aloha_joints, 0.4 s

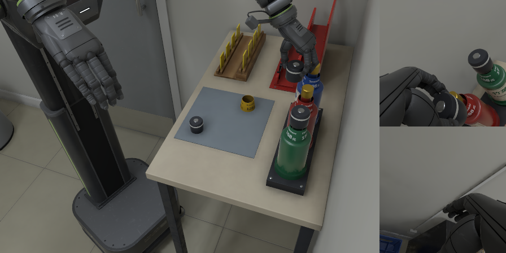R joints 134 41 -116 98 93 -69 55, 564 -174 490, 0 0 -100, 100 0 0, 81, tips 13 -10 103, 18 89 104, 3 90 105, -11 90 102, -24 88 86. L joints 93 50 -100 83 66 -56 49, 649 289 276, -1 0 -100, -100 -10 1, 34, tips 12 -16 104, 20 -62 105, 5 -63 105, -9 -36 47, -18 -35 43. Torso joints 923. Base. Camera 984 -358 823, -53 45 -72, 71 69 -9
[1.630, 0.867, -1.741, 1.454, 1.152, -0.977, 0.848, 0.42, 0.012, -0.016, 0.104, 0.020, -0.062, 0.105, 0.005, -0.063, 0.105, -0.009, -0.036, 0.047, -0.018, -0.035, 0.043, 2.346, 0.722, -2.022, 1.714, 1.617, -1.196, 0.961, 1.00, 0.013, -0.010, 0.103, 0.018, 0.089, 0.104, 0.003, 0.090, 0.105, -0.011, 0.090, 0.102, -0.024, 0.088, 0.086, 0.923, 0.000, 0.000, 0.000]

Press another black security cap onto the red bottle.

[1.595, 0.754, -1.730, 1.223, 1.203, -0.922, 0.746, 0.24, 0.017, -0.056, 0.087, 0.018, -0.041, 0.099, 0.004, -0.042, 0.097, -0.009, -0.036, 0.047, -0.018, -0.035, 0.042, 2.348, 0.724, -2.023, 1.719, 1.617, -1.196, 0.965, 1.00, 0.013, -0.010, 0.103, 0.018, 0.089, 0.104, 0.003, 0.090, 0.105, -0.011, 0.090, 0.102, -0.024, 0.088, 0.086, 0.923, 0.000, 0.000, 0.000]
